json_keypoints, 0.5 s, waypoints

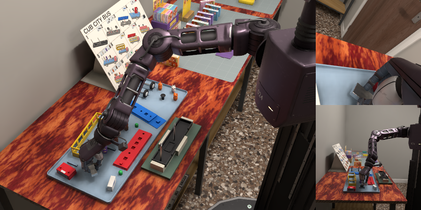R 618 -124 51, 0 0 -100, 99 15 0, 7, tips 13 26 104, 13 53 105, 6 37 57, -8 33 52, -18 33 46. Base. Camera 613 658 987, -20 -73 -66, -97 26 0
{"arm": {"points": [617.0, -123.7, 171.3, 604.4, -126.1, 51.3, 630.6, -122.1, 51.4], "thumb": [12.5, 25.8, 104.0], "index": [13.0, 53.1, 105.0], "middle": [5.7, 36.8, 57.2], "ring": [-8.1, 33.4, 51.7], "little": [-17.5, 33.0, 46.3]}, "base": [0.0, 0.0, 0.000]}

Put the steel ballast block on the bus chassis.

{"arm": {"points": [541.0, -135.5, 197.9, 533.7, -142.5, 77.9, 548.0, -128.5, 77.9], "thumb": [13.6, 39.4, 99.4], "index": [15.2, 39.2, 100.1], "middle": [5.7, 36.8, 53.8], "ring": [-8.1, 33.8, 48.5], "little": [-17.5, 33.0, 44.5]}}
